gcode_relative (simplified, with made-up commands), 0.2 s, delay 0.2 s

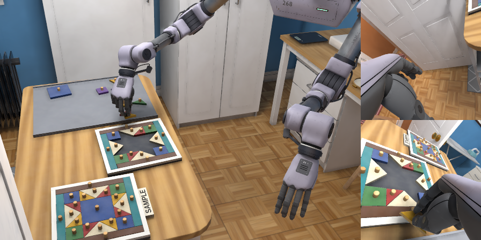R 457 -514 75, 0 1 -100, 95 32 0, 5, tips 15 37 125, 21 56 126, 5 58 125, -11 40 62, -27 38 55. L 594 186 103, 0 0 -100, -100 0 0, 96, tips 15 12 123, 26 -105 124, 5 -106 125, -16 -106 122, -40 -102 103. Base. Camera 1418 331 894, -70 -44 -56, -54 84 1

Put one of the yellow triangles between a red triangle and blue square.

T1 G91 G1 X23.3 Y14.1 Z-2.8 A0.5 B-0.1 C-2.2 S0.0
